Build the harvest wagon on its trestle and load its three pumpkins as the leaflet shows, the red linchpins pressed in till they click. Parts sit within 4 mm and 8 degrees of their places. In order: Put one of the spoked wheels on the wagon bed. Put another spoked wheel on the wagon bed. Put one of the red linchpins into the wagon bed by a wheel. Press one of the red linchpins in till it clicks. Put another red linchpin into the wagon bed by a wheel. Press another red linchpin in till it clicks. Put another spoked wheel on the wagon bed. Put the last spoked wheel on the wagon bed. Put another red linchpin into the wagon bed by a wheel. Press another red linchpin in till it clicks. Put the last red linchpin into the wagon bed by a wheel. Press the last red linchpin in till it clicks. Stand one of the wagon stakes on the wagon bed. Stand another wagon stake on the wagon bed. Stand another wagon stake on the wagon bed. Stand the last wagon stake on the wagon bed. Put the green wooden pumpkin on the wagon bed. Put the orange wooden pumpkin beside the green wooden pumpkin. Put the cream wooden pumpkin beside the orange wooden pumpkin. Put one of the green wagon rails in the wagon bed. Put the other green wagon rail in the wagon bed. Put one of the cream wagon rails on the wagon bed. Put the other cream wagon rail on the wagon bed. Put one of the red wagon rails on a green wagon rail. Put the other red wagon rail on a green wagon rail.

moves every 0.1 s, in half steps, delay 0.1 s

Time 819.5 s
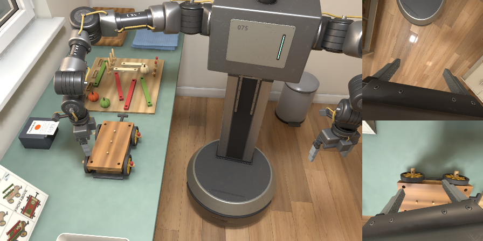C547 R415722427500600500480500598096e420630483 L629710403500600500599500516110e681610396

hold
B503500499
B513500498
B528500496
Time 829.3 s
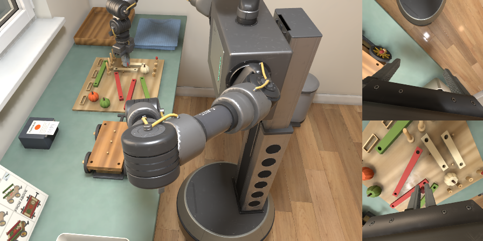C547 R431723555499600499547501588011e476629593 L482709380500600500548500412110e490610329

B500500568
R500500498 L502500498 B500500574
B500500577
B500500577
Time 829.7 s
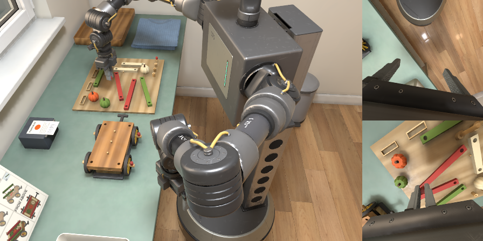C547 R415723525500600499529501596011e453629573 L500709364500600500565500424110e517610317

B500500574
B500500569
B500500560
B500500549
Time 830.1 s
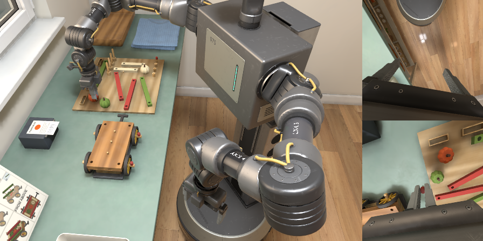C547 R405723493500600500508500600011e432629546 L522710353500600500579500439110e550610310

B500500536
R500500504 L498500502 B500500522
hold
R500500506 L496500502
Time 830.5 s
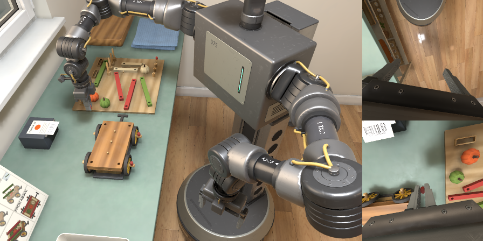C547 R403723478500600500499500600011e423629530 L533710349500600500585500447110e567610309

hold
hold
hold
R503496476
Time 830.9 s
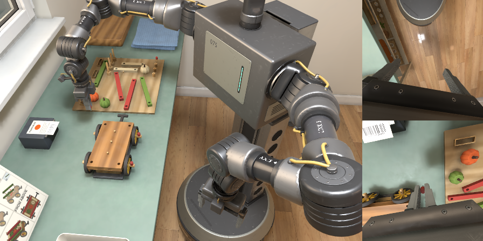C547 R403723479500600499499501600011e423629531 L532710350500600500585500447110e567611309

R505494450500502500500
R506492420500504500500
R509492398500504500500
R511492384502504500500
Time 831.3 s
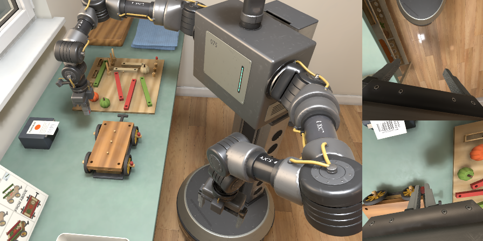C547 R404721467500600499501501600011e422629523 L532710350500600500585500447110e567611309

R511492378500506500500
R511492376500506500500e505480376
R511494378500506500500e513480374
R509498380e519494380
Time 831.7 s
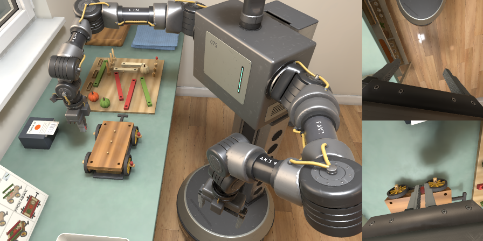C547 R406720442500600500505500600011e420628500 L532710349500600500585500447110e567611309

R509508388500504500500e525512387
R506520410
R506530438498504502500
R503538470
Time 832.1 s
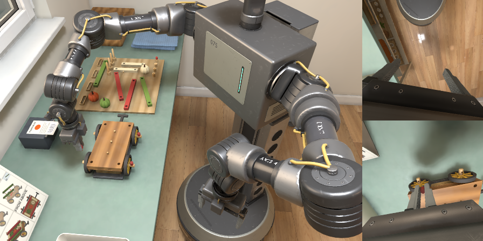C547 R408722421500600501507499600011e425629476 L532710349500600500585500447110e567611309

R500540492
R498526502500500500500
R500510502
hold
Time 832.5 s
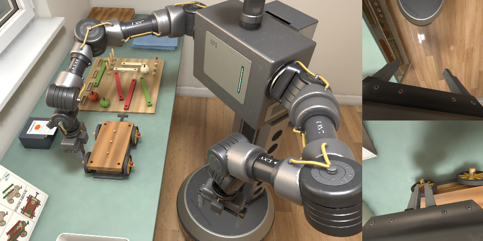C547 R408729419500600500508500600011e426634472 L532710350500600500585500447110e567611309

hold
hold
R500510500
R502522500500498500500
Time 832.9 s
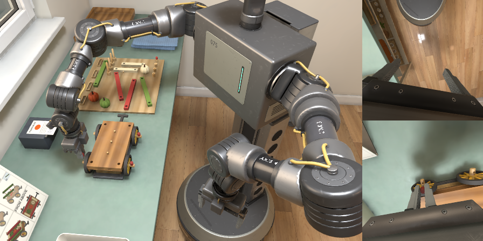C547 R408729419500600500508500600011e427634471 L532710349500600500585500447110e567611309

R502526500
R502520498
R500510498
R500504500
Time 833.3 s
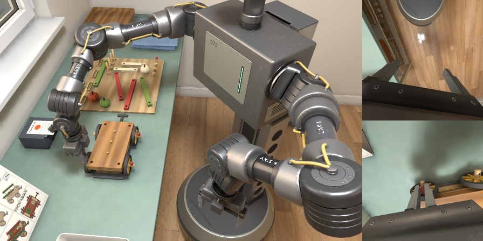C547 R408733419500600500507500600011e427637471 L532710349500600500585500447110e567611309

hold
hold
R502500500
R502504500
R502514500
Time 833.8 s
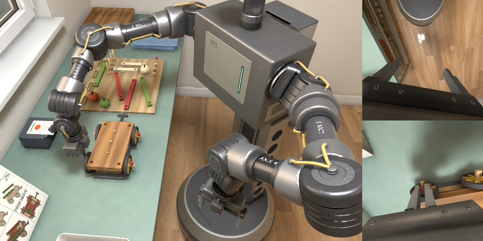C547 R408734419500600500507500600011e427638471 L532710349500600500585500447110e567611309

R502518500
hold
R500506500500500498510
hold
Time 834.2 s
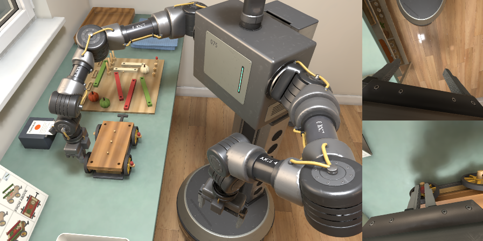C547 R408736419500600500507500600011e427639470 L532710349500600500585500447110e567611309

hold
hold
R500500500
hold
R502486500
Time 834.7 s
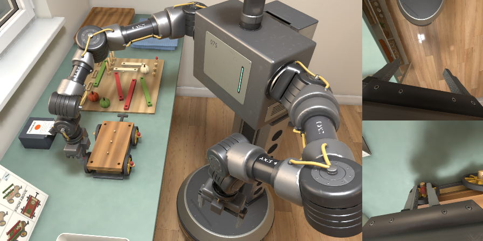C547 R408736419500600500507500600021e427639470 L532710349500600500585500447110e567611309

R500462500500498500500
R506448500500482500540
R514450500498456496540
R522462499498434494540
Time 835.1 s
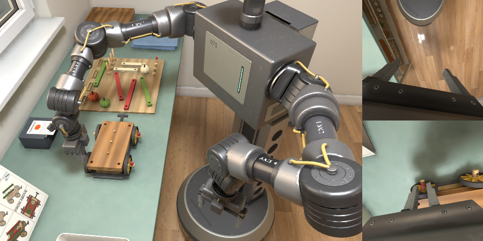C547 R408730419500600500503500600021e427635471 L532710349500600500585500447110e567611309

R524474499498426492540
R526486499496422492540
R524492499496422494540e504470496
R524496499494422494530
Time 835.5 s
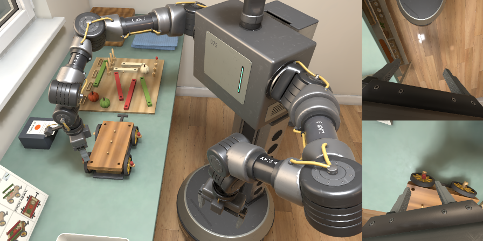C547 R413724418505600499454503589070e427629472 L532710349500600500585500447110e567611309

R526496499494422494500
R526498499492424492500
R526502499492424492500
R524506499490428494500
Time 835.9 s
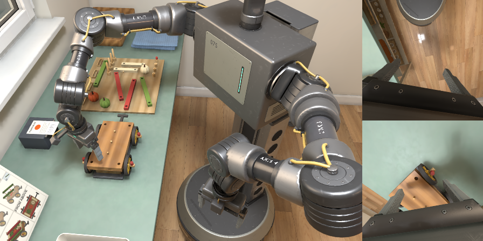C547 R418723418510599499415509551100e427624471 L532710349500600500585500447110e567611309

R520512499490438496500e498510502
R512512500494458496500e496514504
R506510500498480498500
hold
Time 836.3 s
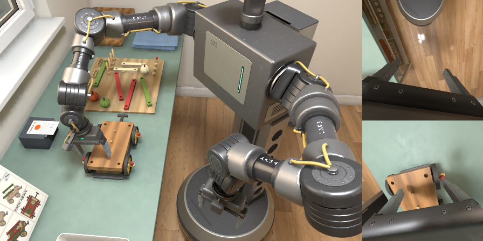C547 R422725418514599499401514510100e427625471 L532710349500600500585500447110e567611309

R502500500500500500500
hold
R500502502
R502514500
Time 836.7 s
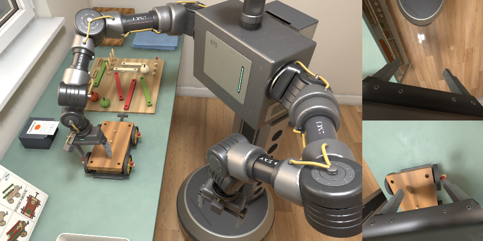C547 R423726417514599499401514507100e428625471 L532710349500600500585500447110e567611309

R504526500
R504530500
R502526500
R500524500498500498500
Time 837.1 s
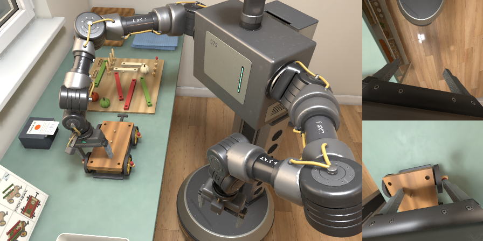C547 R423730418514599499401515507100e427628470 L532710349500600500585500447110e567611309

R502524502500500494500
R502522502
hold
R502518502500500498500
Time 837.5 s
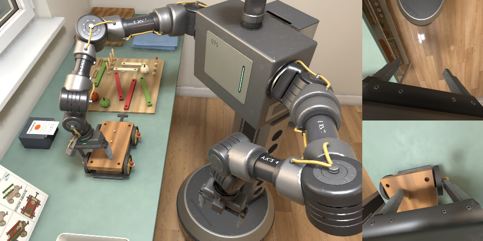C547 R423732417516599499402516508100e428630469 L532709350500600500585500447110e567611309

hold
hold
R502484502
R500454506
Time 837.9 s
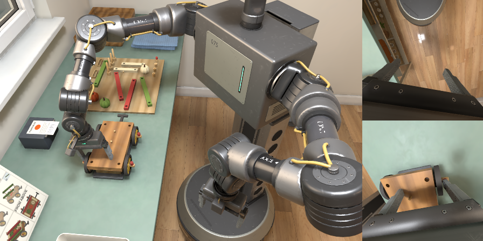C547 R423732417516599498402516508100e427630470 L532710350500600500585500447110e567611309

R491440528500500502500
R484448560500500506500
R476466595500500508500
R465478617500500510500e473484615
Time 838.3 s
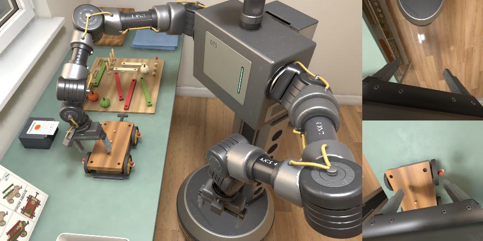C547 R422723423514599499401514508100e425622477 L532710349500600500585500447110e567611309

R459490629502500510500
R461496631502500510500
R463498627502500510500e495502618
R467498615502500510500e501510612
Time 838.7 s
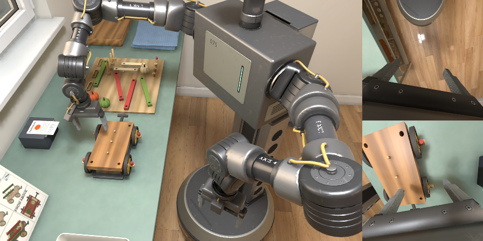C547 R414720449507600499401507508100e421619501 L532710349500600500585500447110e567610309

R474500593502500508500e504512588
R480500566502500506500e505506558
R491502532e503500528
R498502512
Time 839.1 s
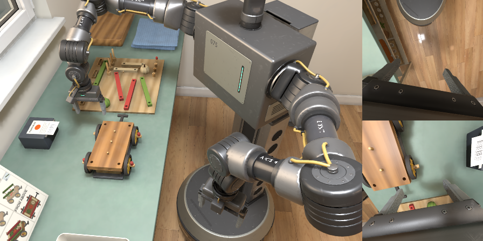C547 R409719468501600499400501508100e422621520 L532709350500600500585500447110e567610309

hold
hold
hold
hold
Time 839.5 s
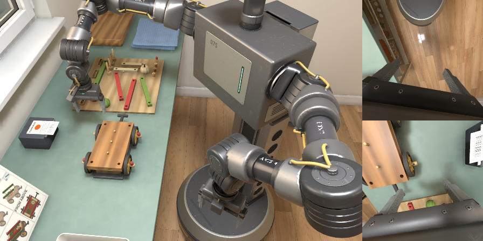C547 R408719470501600500400501508100e422621521 L532710349500600500585500447110e567611309

hold
R498502498
hold
hold
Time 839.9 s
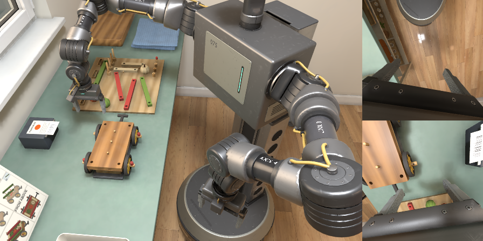C547 R408720470501600500400501508100e422621521 L532710349500600500585500447110e567611309

hold
B500500497
B500500488
B500500474
